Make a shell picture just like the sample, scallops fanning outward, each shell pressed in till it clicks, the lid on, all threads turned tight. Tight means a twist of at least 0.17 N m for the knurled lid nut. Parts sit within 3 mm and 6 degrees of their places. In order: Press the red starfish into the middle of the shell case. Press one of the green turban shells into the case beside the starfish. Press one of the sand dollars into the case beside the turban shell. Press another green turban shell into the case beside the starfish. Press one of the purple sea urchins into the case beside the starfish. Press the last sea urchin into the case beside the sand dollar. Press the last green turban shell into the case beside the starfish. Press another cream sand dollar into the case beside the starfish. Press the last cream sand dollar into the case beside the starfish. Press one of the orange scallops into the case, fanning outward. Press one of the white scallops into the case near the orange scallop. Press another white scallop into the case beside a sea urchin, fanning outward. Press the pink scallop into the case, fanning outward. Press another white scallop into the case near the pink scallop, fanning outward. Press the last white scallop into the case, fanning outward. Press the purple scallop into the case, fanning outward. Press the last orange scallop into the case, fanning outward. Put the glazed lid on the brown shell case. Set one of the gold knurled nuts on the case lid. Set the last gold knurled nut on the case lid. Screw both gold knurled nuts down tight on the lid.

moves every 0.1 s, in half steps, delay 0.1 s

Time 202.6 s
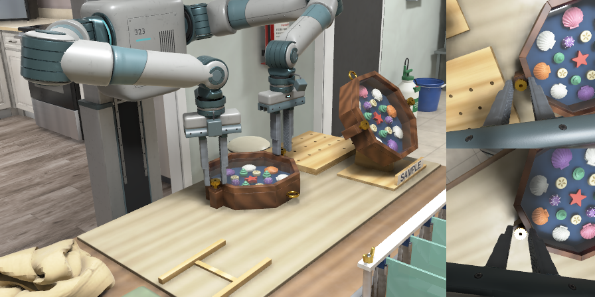C520 R486626526500600500596500527030e409540496 L532626574500600500426500433029e571531644

R499498501500366500500 L499498501500368500500
R500498503499366501500e507498502 L500498503500368500500e499492499
R500498503499366501500 L500498503500366500500
R500496503500366500500 L500498503500366500500
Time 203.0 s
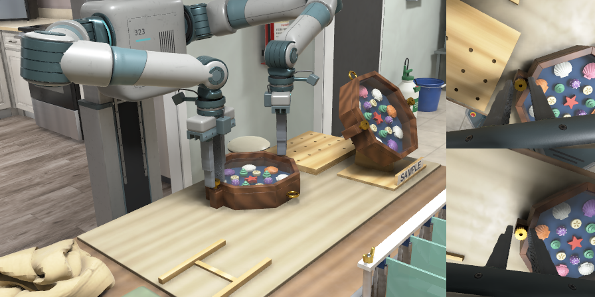C520 R486626526500600500540500592030e409540496 L532626574500600500505500400029e570529644

R499498501500366500500e503500500 L499498501500366500500e497492497
R499498501500368500500 L499498501500366500500
R499498501500368500500 L499498501499368499500
R500498503500368500500 L500498503499368499500e496490496
